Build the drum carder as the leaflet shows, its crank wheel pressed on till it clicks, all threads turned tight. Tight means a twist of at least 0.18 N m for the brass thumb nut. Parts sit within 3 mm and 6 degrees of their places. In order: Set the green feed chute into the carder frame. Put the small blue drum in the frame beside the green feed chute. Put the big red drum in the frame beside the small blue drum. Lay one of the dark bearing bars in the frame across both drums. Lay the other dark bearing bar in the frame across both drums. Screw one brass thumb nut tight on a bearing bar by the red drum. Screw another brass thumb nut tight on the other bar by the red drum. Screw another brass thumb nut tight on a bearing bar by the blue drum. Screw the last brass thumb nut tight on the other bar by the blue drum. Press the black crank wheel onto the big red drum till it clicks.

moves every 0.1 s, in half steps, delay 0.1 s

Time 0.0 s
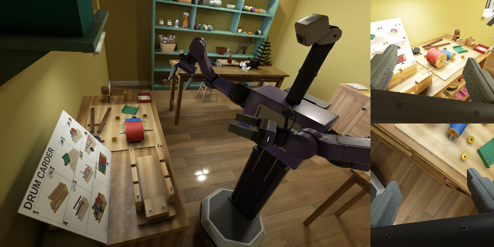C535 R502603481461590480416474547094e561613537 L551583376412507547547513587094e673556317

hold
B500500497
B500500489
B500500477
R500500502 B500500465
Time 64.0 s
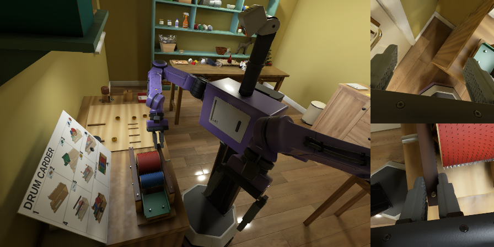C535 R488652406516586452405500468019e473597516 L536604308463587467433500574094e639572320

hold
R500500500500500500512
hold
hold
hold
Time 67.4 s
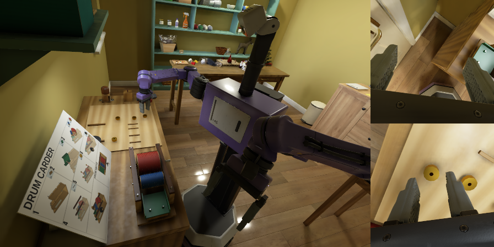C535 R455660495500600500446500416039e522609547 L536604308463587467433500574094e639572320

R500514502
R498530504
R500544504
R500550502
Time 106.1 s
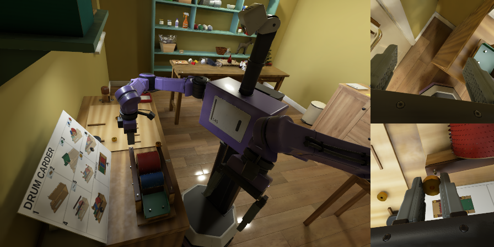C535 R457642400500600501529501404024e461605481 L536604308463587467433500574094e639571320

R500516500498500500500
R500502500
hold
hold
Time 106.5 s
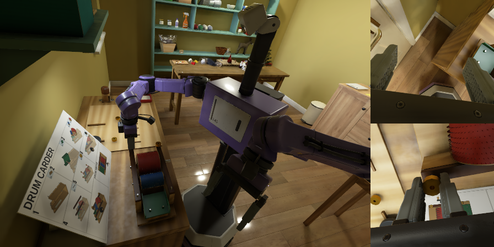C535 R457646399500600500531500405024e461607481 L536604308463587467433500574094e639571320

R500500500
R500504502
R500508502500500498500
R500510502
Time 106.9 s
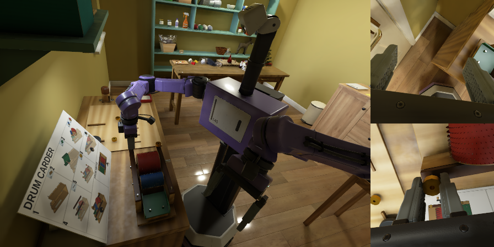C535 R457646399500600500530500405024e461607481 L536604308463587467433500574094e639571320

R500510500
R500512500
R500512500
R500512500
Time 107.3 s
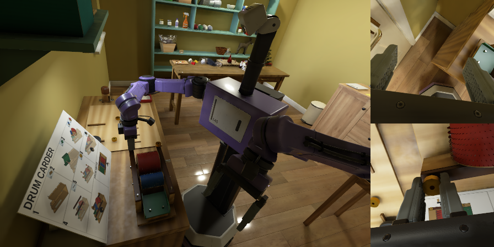C535 R457648399501600500531500405024e461608482 L536604308463587467433500574094e639571320

R500510500
R500508500
hold
hold
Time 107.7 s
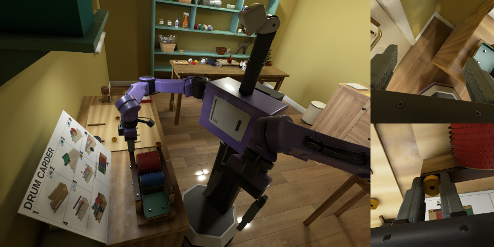C535 R457650399500600500530500405024e461609482 L536604308463587467433500574094e639571320

R502504500502544500505
R502504500502590500500e502518496
R502504500500624500500
R502504500500632500500e504530494
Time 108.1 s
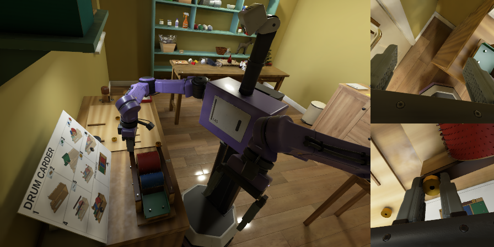C535 R457650399500600500499500400024e462610482 L536604308463587467433500574094e639571320

R502504500500634500500
R502504500500634500500e506534492
R502504500500634500500
R502504500500634500500
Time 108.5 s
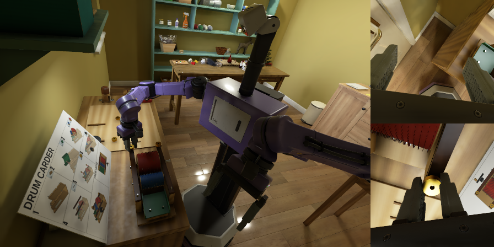C535 R457650399500600500426500432024e462615481 L536604308463587467433500574094e639571320

R502504500502634500500e504514496
R502504500502636500500
R502504500500636500500e502506498
R502504500500634500500e500502500
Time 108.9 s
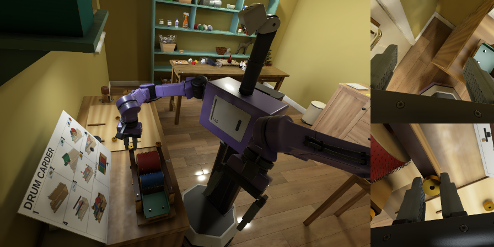C535 R457650399500600500400500508024e463618480 L536604308463587467433500574094e639571320

R502504500500634500500
R502504500502634500500e500502498
R502504500502634500500e500500500
R502504500500634500500e500498500
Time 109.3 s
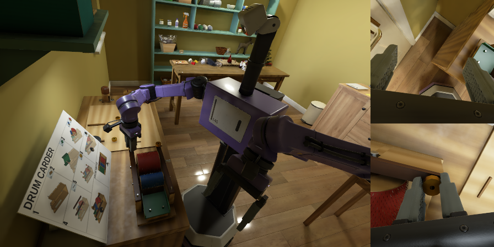C535 R457650399500600500437500578024e463619480 L536604308463587467433500574094e639571320

R502504500500634500500e500500500
R502504500502634500500e500500500
R502504500502634500500e500500500
R502504500500636500500e500500500
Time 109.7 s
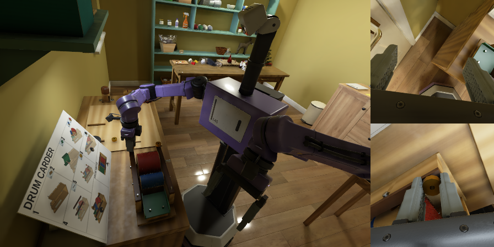C535 R457650399500600500514500599024e463618480 L536604308463587467433500574094e639571320

R502504500500636500500e500500500
R502504500500634498500
R502504500500634498500e502506500
R502504500500634500500e500498500
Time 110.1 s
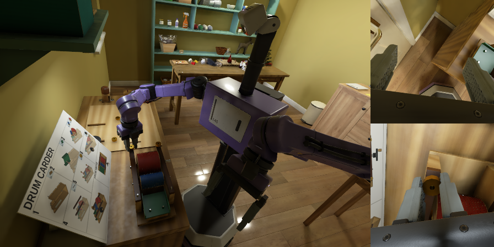C535 R457650399500600500582500557024e463618480 L536604308463587467433500574094e639571320

R502504500502634500500
R502504500502626498500
R502504500500590498500
R502504500500540500510
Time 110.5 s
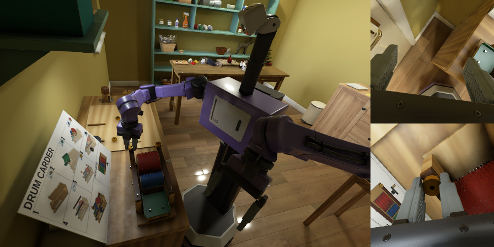C535 R457650399500600500598500482024e463619479 L536604308463587467433500574094e639571320

R502504500500472500500
R502504500500418498500
R502504500500386498500
R502504500500374498500
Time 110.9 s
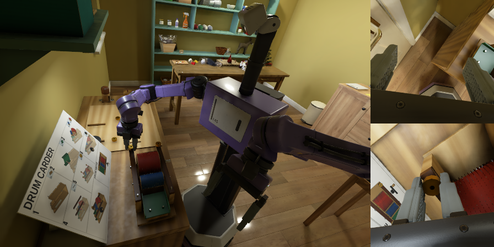C535 R457650399500600500600500501024e463619479 L536604308463587467433500574094e639571320

R500502500500372500500
R500498500500372500500
R500498500500372500500
R500500502500372500500
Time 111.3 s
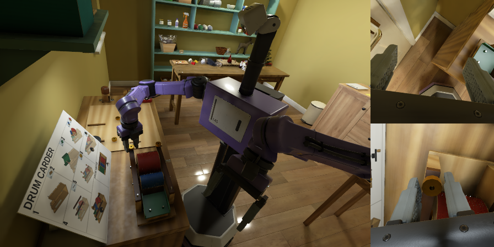C535 R457650399500600501570500572034e462614481 L536604308463587467433500574094e639571320

R500500502500372498500e498482506
R500500500498374498500
R500500500498374498500
R500500500498372500500
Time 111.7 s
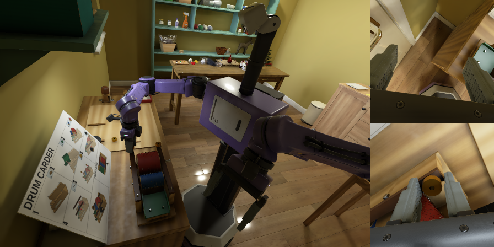C535 R457650399501600500499500600034e462609482 L536604308463587467433500574094e639571320

R500498500500372500500
R500498500500372500500
R500500500500374500500
R500500500498374500500e500486506
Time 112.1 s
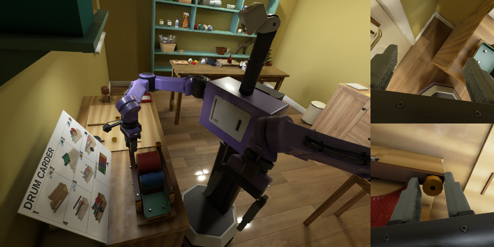C535 R457650399500600501428500569034e461605482 L536604308463587467433500574094e639571320

R500500500498372500500
R500500500500372498500
R500500500500372500500
R500498500500374500500
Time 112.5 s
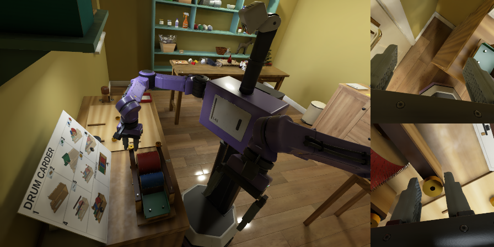C535 R457650399500600500400500498034e461601483 L536604308463587467433500574094e639570320

R500500500500374500500e500488500
R500500500500372500500
R500500500500372498500
R500498500500380498500
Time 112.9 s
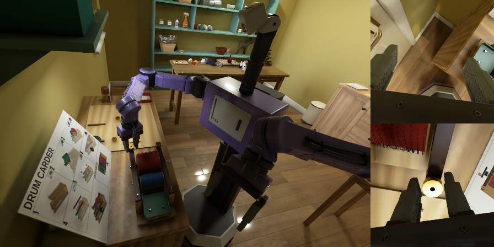C535 R457650399500600501430500428034e461598483 L536604308463587467433500574094e639571320

R500500500500416498500
R500500500500464500486
R500500500500532500500
R500500500500586500500
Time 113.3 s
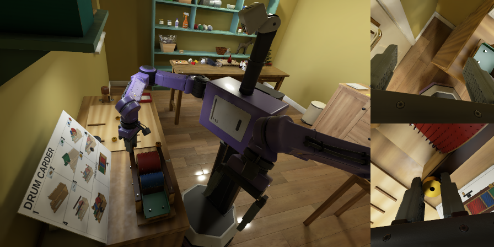C535 R457650399500600501468501405026e461596483 L536604308463587467433500574094e639571320

R500500500500618500500e500518504
R500500500500628502493
R500500502500630502504
R500500502500630502500e498522500
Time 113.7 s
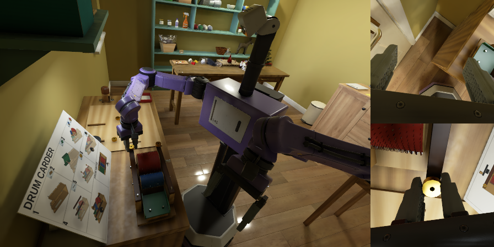C535 R457650399501600500415501448026e461598483 L536604308463587467433500574094e639572320

R500500502500630500500
R500500502500630500500
R502500502500630500500
R502500502502630500500e500522494
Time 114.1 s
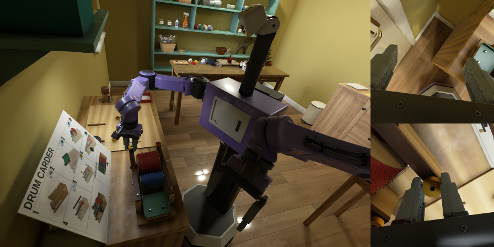C535 R457650399500600500403500525026e461602483 L536604308463587467433500574094e639571320

R502500502502630500500 Le500498500
R502500500502630500500e502528498
R502500500500630500500
R502500500500630500500
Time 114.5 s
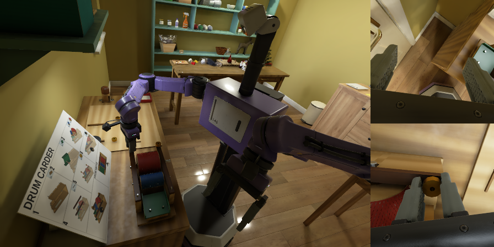C535 R457650399501600500450500587026e461605482 L536604308463587467433500574094e639571320

R502500500500630500500
R502500500502630500500
R502500500502628500500e502526494
R502500500502628500500
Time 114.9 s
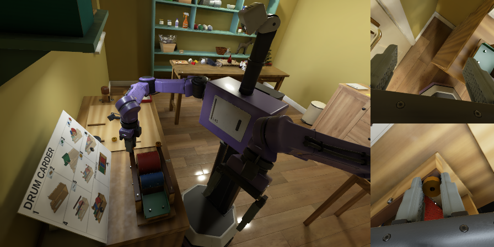C535 R457650399500600500528500596026e462609482 L536604308463587467433500574094e639571320

R502500500502630500500
R502500500500630500500
R502500500500630500500e506530492
R502500500500630500500
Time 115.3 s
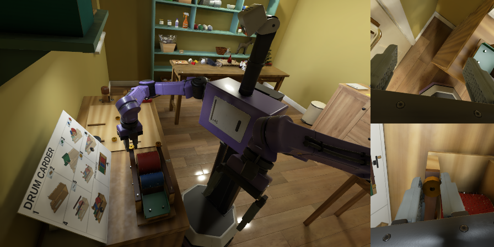C535 R457651400500600500588500547026e462614481 L536604308463587467433500574094e639571320

R502500500500630500500
R502500498500622500500
R502500498500586500500
hold
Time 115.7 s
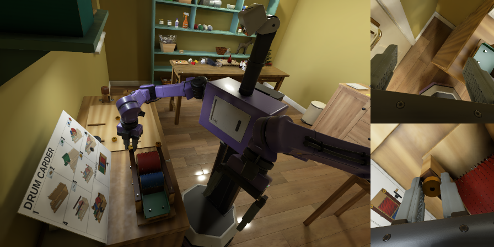C535 R457651400500600500596500473026e463619480 L536604308463587467433500574094e639571320

hold
R500500498500502500500
hold
R500500500500492500510
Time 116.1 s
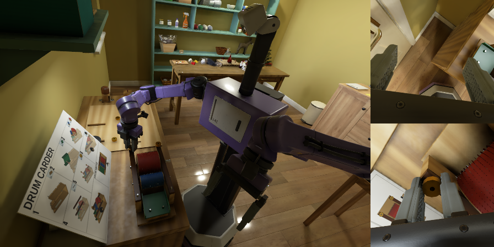C535 R457651400500600500592500462026e463620479 L536604308463587467433500574094e639571320

R500500500500456500508
R500500500500414500500
R502498500500386500500
R500498500500374500500e494474506
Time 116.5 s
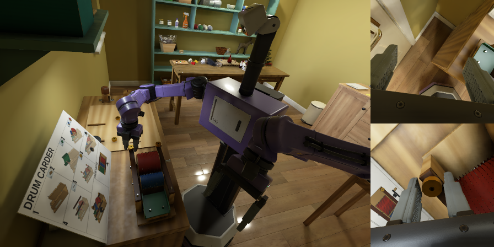C535 R457651399500600501600500493034e463619480 L536604308463587467433500574094e639571320

R500498500500374500500
R500500500500372498500
R500500500500372498500
R500500500498372498500
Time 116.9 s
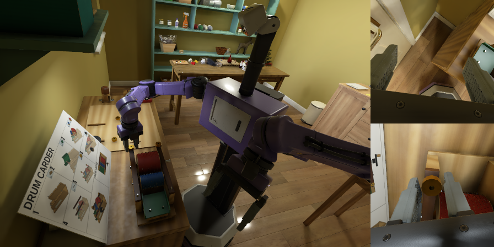C535 R457650399500600501576499566034e462614481 L536604308463587467433500574094e639571320

R500500500498374500500
R500500500498374500500e498480506
R500500500500374500500
R500500502500372500500
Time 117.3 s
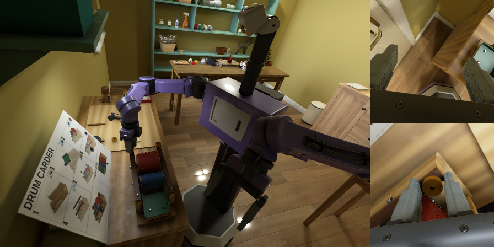C535 R457651399500600500507500600034e461609482 L536604308463587467433500574094e639571320

R500498500500372500500
R500498500500372500500e498480502
R500498500500374498500
R500500502500374498500
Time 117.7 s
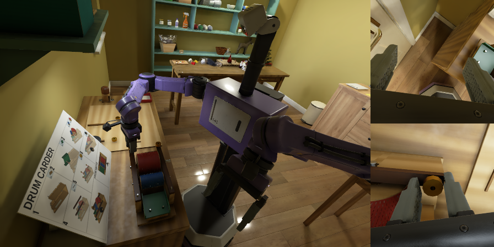C535 R457651399500600501434500575034e461605482 L536604308463587467433500574094e639571320

R500498500498372498500
R500500500498372500500
R500500500498372500500e498486502
R500500500500374500500
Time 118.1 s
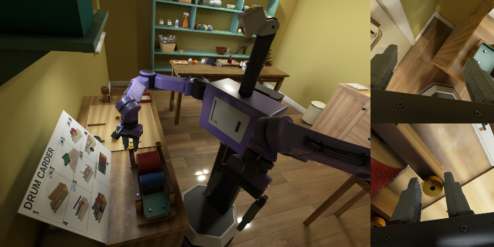C535 R457650399500600500400500507034e461601483 L536604308463587467433500574094e639572320

R500500500500372500500
R500502500500372500500
R500498500500372498500
R500498500500374498500e500488498
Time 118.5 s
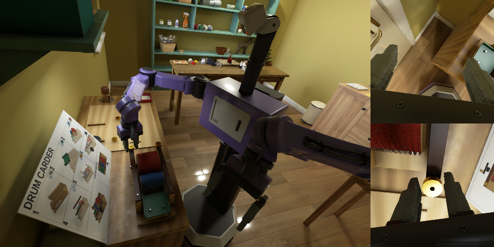C535 R457651399500600500425500434034e461598483 L536604308463587467433500574094e639571320

R500498500500374500500
R500500500498380500500
R500502502500416500500
R500500500500464500486
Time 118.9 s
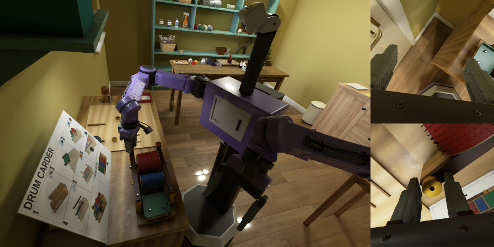C535 R457650399500600500490500401034e461595483 L536604308463587467433500574094e639571320

R502500500500534500500
R500498500500588500500
R502500500500622500500e500518500
R502500500500634500500
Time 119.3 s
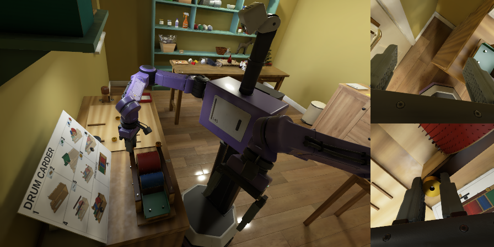C535 R457651399500600500468500405024e461595483 L536604308463587467433500574094e639571320

R502500500500636500495
R502500500500636500500e498522498
R502500500500636500500
R502500500500636500500
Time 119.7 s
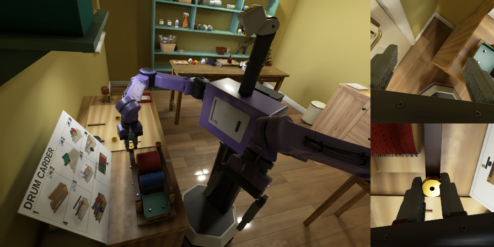C535 R457651399500600500408500460024e461599483 L536604308463587467433500574094e639572320

R502500500500636500500
R502498500500636500500e500520496
R502498500502636500500
R502498500502636500500
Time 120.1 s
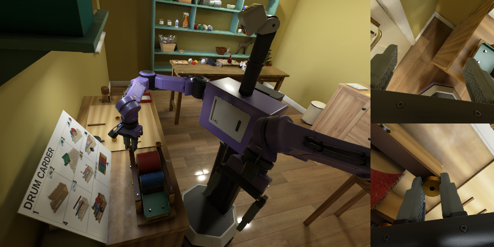C535 R457651399500600500409500542024e461602483 L536604308463587467433500574094e639571320

R502498500502636500500e502528498
R502498500500636500500
R502498500500636500500
R502498500500636500500
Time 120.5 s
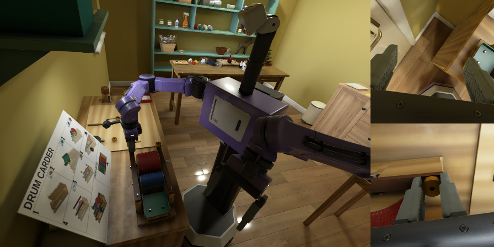C535 R457651399501600500470500595024e461607482 L536604308463587467433500574094e639571320

R502498500502636500500
R502498500502636500500
R502498500502636500500e504532492
R502498500502636500500
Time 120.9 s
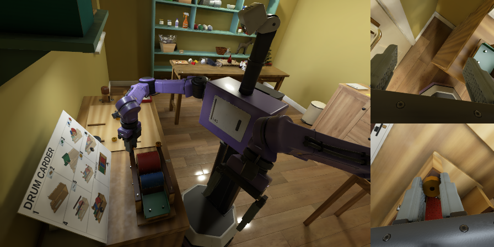C535 R457651399500600500551500586024e462610482 L536604308463587467433500574094e639571320

R502498500500636500500
R502498500500636500500
R502498500500636500500
R502498500500628500500
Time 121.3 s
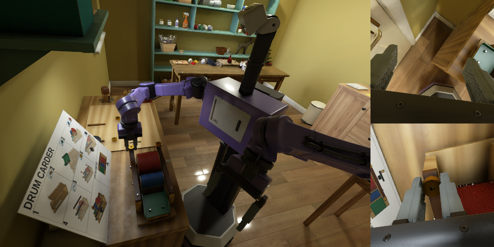C535 R457651399500600500598500520024e463616481 L536604308463587467433500574094e639571320

R502498500500590500500
R502498500500538500510
R502498500500470500500
R500500500500416500500
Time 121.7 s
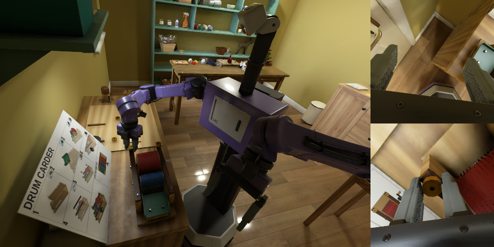C535 R457651399501600500596500473034e463620480 L536604308463587467433500574094e639571320

R500500500500386500500
R498500500500376500500
R500500500500374500500
R500500500500372500500e496478506
